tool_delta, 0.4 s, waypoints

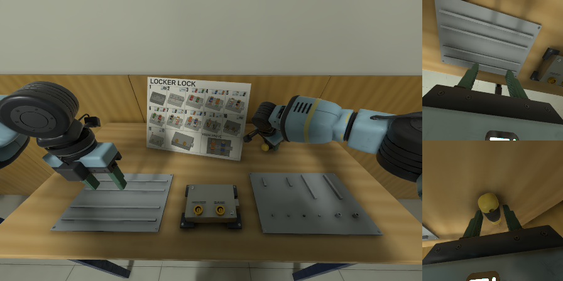R 267 417 470, 42 86 29, -46 -7 88, 46. L -261 313 201, 0 100 0, 100 0 0, 60. Base. Head 0 40. Camera 438, 0 64 77, 100 0 0

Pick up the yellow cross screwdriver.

R502500503500500500460 L500500501500501501500 B500500500
